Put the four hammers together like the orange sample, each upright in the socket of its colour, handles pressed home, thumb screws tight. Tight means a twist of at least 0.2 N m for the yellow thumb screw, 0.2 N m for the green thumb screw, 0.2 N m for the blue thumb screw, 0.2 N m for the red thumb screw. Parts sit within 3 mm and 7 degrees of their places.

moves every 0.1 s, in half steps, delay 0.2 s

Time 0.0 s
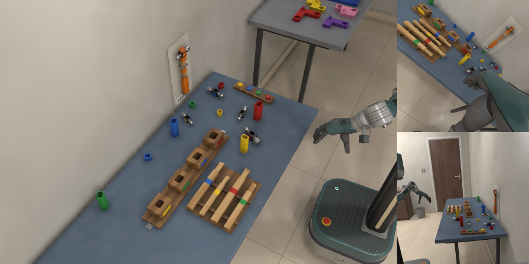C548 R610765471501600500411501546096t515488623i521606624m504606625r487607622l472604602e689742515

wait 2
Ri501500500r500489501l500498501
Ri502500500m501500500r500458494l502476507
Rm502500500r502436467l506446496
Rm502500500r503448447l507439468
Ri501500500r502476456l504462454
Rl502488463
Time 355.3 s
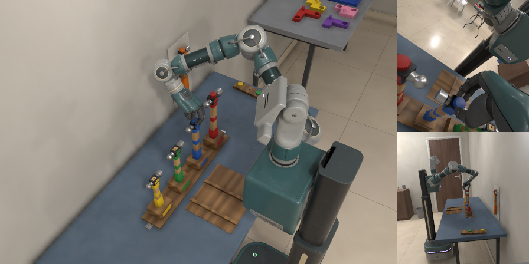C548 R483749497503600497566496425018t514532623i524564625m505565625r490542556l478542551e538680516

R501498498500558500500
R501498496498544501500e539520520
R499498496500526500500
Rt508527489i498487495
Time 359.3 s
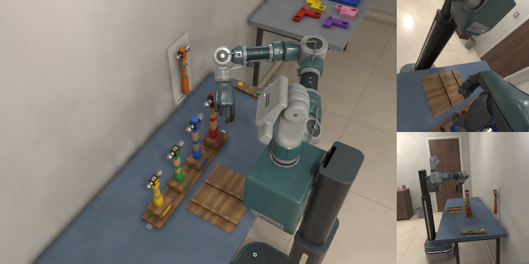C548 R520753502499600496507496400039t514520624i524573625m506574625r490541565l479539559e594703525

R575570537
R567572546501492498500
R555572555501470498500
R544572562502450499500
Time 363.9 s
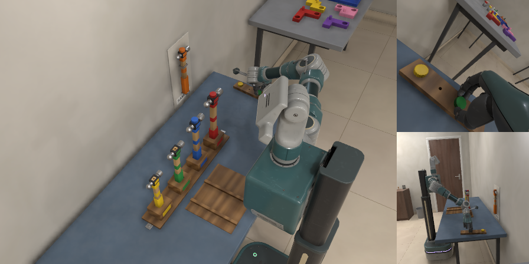C548 R561814601502600504551496586021t516531623i524567625m506567625r490540561l479540555e594720526

Rt500508498r500501497l500501498
Rm500495499l500501498
Rl500501498
Rr499501499
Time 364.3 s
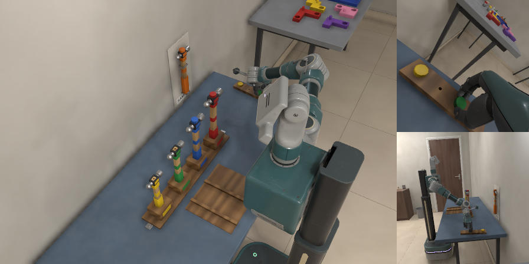C548 R561814602502600504551496586021t516531623i523566625m507567625r491541557l478541552e594720526

R501496496
hold
Rr500502499
hold
hold
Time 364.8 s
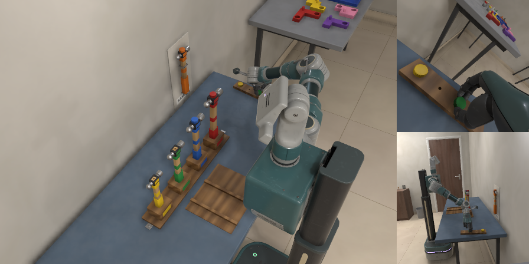C548 R561814601502600504551496586021t516531623i523566625m507567625r490542556l478542551e595720526

R499482498
R498464494500498500500
R489444482500490500500
R478430467500478500500
R466418451500470500500
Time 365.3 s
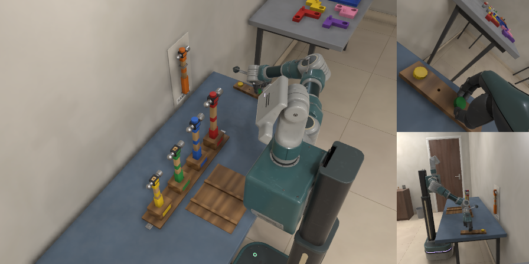C548 R560807600502600504549496587021t516531623i523566625m507567625r490543556l478542551e599719524

R459412443500466500500
R456412440500462500500
R458412439500460500500
R458412439500460500500
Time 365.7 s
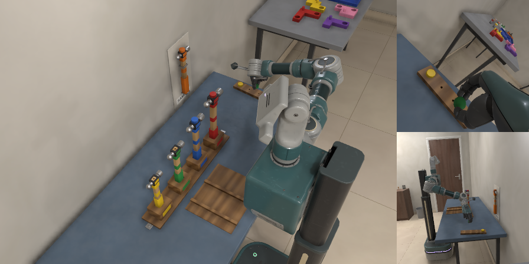C548 R553792591501600504530496595021t516531623i523566625m507567625r490543556l478542551e612718518

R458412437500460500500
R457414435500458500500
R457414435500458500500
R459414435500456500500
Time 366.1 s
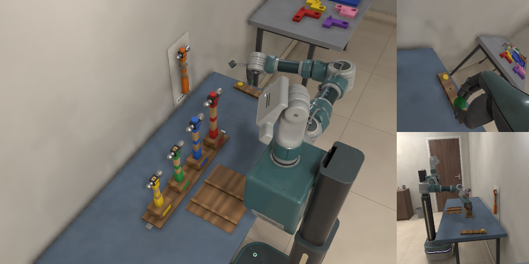C548 R542771577500600504496496600021t516531623i523566625m507567625r490543556l478542551e619720513

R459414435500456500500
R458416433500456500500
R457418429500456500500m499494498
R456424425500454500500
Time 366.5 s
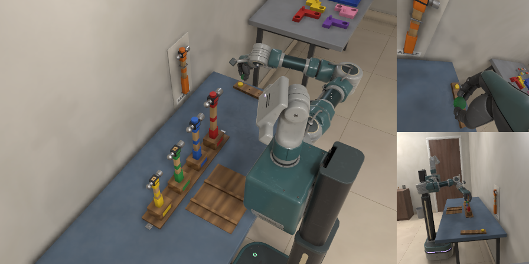C548 R534756565499600504469495595021t516531623i523566625m507567625r490543556l478542551e621720512

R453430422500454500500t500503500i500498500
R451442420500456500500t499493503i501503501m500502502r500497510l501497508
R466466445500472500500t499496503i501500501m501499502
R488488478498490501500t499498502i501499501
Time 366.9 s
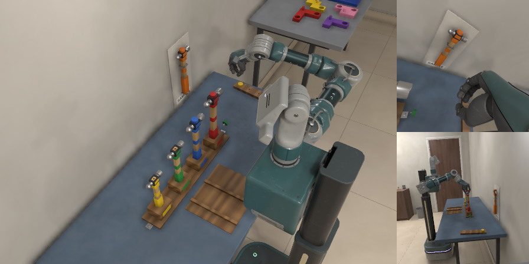C548 R525740550497600504440495580008t516539622i523562624m506561623r490543556l478542551e618718514

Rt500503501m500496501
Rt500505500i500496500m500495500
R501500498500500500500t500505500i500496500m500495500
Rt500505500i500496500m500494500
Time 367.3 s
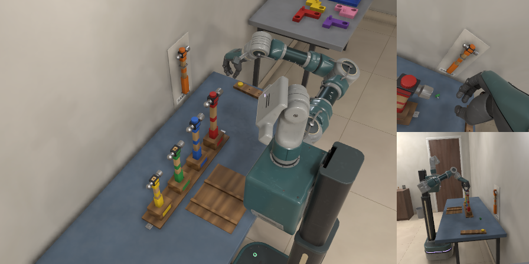C548 R522737545497600503433496574010t515536625i524562625m506559626r490540566l479539559e617718514

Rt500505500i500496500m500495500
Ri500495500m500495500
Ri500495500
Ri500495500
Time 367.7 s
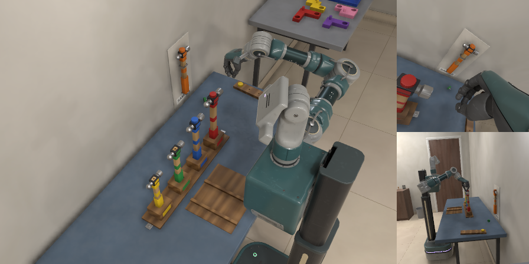C548 R522738545497600503433496574000t515542625i524557625m506553626r490540566l479539559e617718514

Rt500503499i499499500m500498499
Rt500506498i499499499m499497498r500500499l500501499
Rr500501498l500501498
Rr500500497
